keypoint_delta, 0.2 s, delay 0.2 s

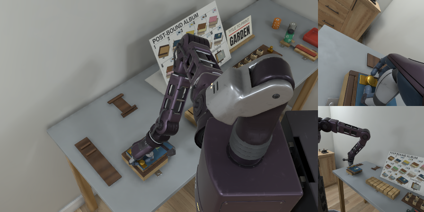R -64 1037 598, 0 100 0, -96 0 -29, 14, tips 13 21 91, 15 58 92, 6 37 54, -9 34 49, -18 33 44. Base. Camera 1895, 0 77 64, 100 0 0

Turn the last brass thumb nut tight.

R500500500497499514502499485t501500500i499501500m500500507r500500504l500500505 B500500500
